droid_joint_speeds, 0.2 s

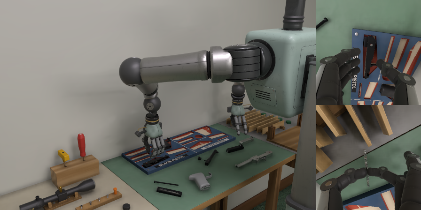R joints 85 44 -125 77 -52 4 -30, 545 -374 28, -1 -1 -100, -91 42 0, 0, tips 0 -12 128, 23 79 145, 0 5 130, -23 85 142. L joints 83 43 -110 95 -65 -9 -36, 516 255 79, 2 0 -100, 100 6 2, 34, tips 0 27 145, 23 -25 146, 0 -25 146, -23 -25 146. Torso joints 888. Base. Camera -533 1021 739, 75 -58 -32, -61 -79 0

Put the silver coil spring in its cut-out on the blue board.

[0.18, 0.07, 0.04, 0.23, -0.19, -0.01, 0.03, 1.00, 0.000, 0.000, 0.000, 0.000, 0.000, 0.000, 0.000, 0.000, 0.000, 0.000, 0.000, 0.000, 0.07, -0.27, -0.05, 0.31, -0.07, -0.07, -0.55, 0.73, 0.000, 0.000, 0.000, 0.000, 0.000, 0.000, 0.000, 0.000, 0.000, 0.000, 0.000, 0.000, 0.000, 0.000, 0.000, 0.00]
